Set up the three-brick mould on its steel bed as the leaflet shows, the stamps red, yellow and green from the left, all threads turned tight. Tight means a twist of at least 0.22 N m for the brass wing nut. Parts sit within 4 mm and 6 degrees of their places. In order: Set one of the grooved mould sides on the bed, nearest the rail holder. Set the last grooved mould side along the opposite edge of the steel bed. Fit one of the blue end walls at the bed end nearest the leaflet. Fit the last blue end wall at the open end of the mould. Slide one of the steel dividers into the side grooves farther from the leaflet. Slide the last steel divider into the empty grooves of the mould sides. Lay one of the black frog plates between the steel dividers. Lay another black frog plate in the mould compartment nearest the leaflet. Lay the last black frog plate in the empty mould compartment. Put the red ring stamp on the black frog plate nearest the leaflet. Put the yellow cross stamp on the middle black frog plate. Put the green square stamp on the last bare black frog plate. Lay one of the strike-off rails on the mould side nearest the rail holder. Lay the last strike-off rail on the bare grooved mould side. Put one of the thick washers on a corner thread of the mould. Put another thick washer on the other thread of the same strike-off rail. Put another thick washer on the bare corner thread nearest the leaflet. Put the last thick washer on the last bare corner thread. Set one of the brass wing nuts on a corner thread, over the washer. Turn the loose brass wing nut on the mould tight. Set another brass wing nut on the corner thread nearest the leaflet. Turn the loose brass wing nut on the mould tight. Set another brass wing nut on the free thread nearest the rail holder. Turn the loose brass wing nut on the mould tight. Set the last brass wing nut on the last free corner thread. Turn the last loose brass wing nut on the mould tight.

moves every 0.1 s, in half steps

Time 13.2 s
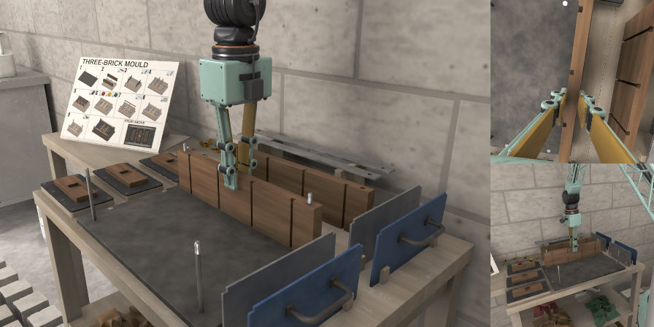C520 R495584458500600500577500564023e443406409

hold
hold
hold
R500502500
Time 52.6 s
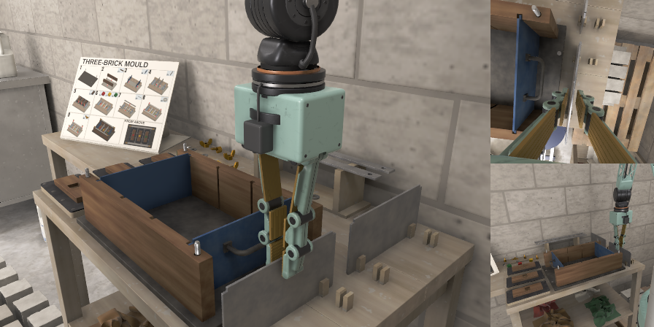C520 R511584382500600499564500423019e456397365

R500522500
R500512500
hold
hold
R500500500500500500481
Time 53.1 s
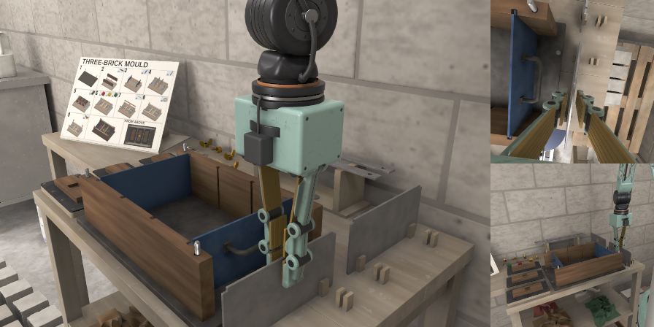C520 R511587382500600499564500423019e459398365

hold
hold
hold
hold
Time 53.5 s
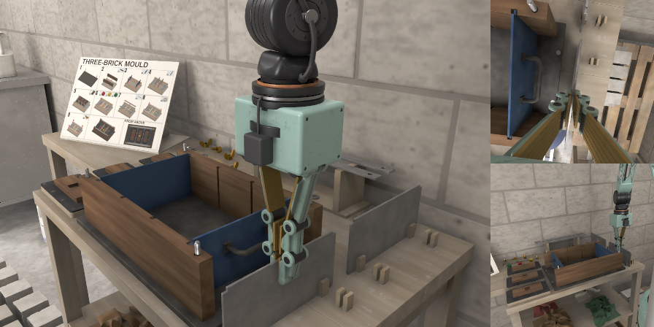C520 R511587382500600499564500423003e459398365

hold
R500498500
R500486500
R500468500
R500436500
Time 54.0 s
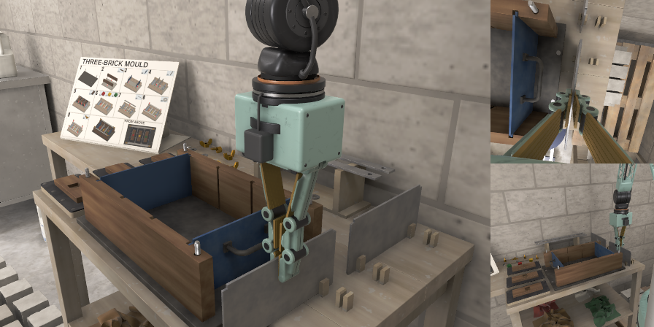C520 R511585382500600499564500423003e457397365

R500404500
R500386500
R497380506
R487390524
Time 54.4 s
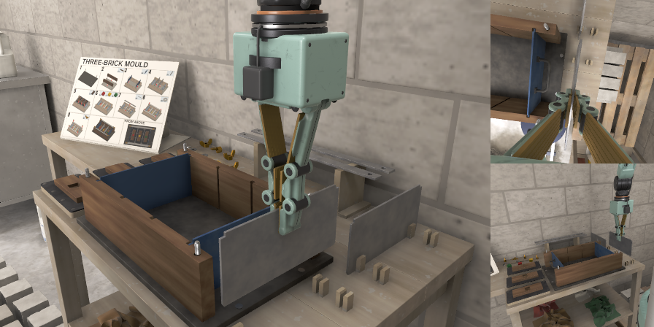C520 R511567382500600499564500423003e442386360

R470404546
R454434573
R443460590
R437486598
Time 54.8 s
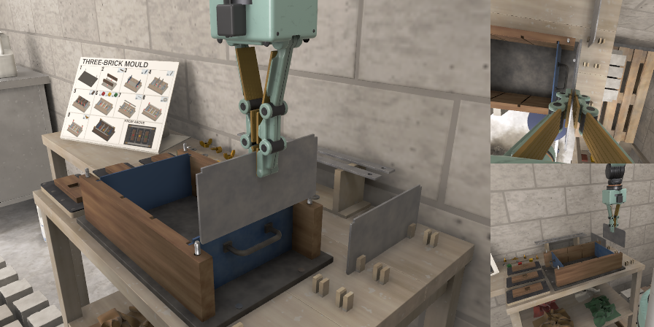C520 R502550396501600498564498423003e428380363

R436500600
R437510598
R436512597
R440514590
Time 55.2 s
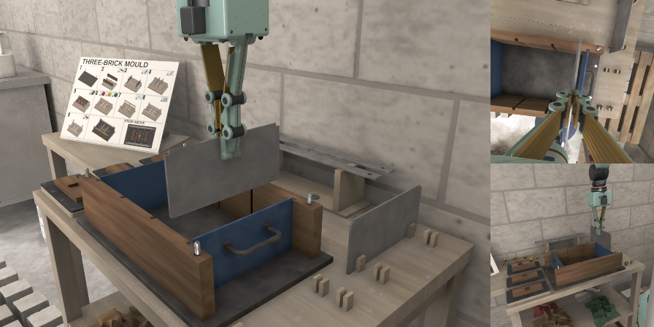C520 R489552416501600498564497423003e422380373

R446518582
R461518558
R479516532
R493508513
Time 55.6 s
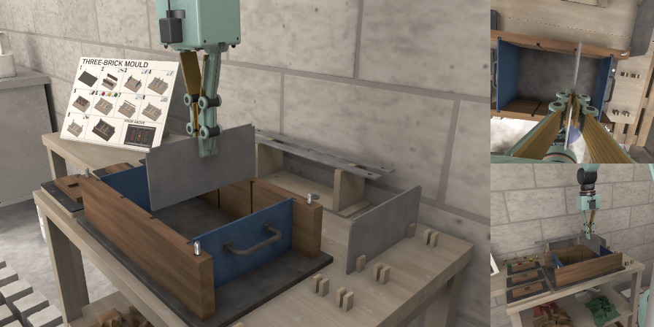C520 R481556428501600498564498423003e421381381

hold
hold
hold
hold
R500498500
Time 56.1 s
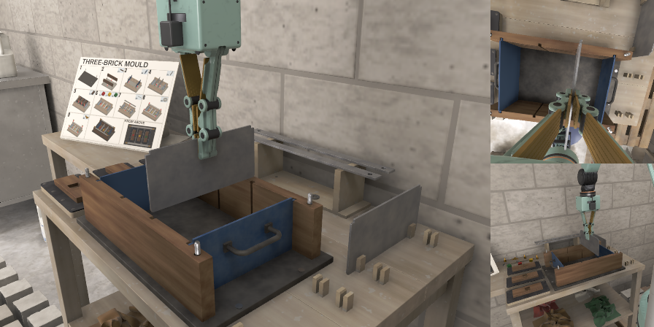C520 R481557429500600499564500423003e422382381

R500500500
R499502499
R499502499
R500504500
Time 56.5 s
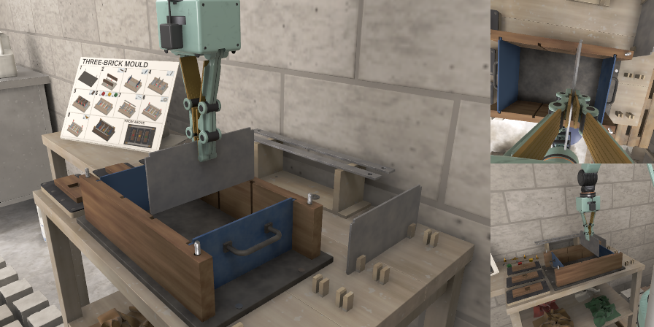C520 R480558428500600499564500423003e422382381

R500506500
R500506500
R499506499
R499506499
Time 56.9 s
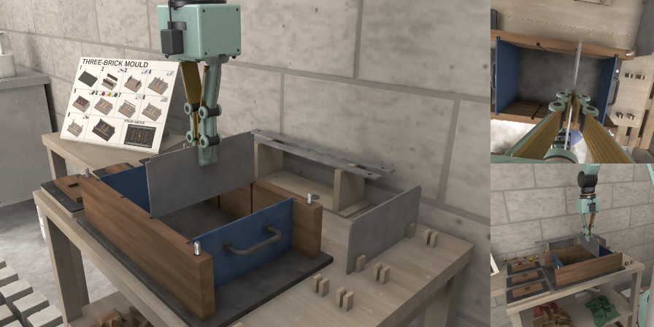C520 R481559429500600499564500423003e423383382

R500506500
hold
hold
hold
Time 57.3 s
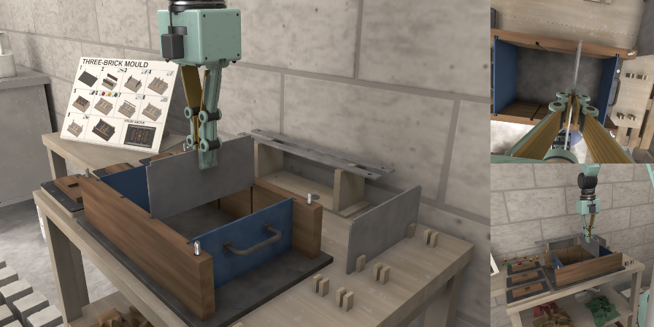C520 R481561428500600499564500423003e424384383

R500508500
R499524499
R499540499
R499548499
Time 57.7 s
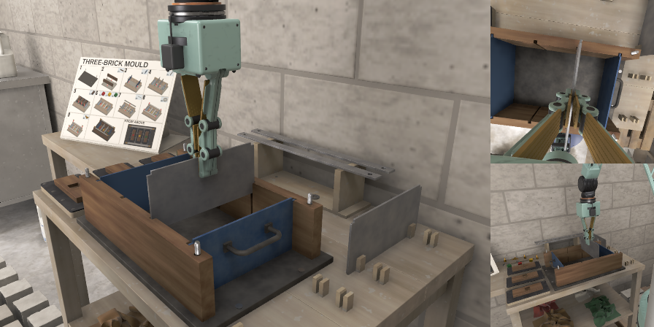C520 R480566428500600499564500423003e427386385

R500552500
R500554500
R500552500
R500550500
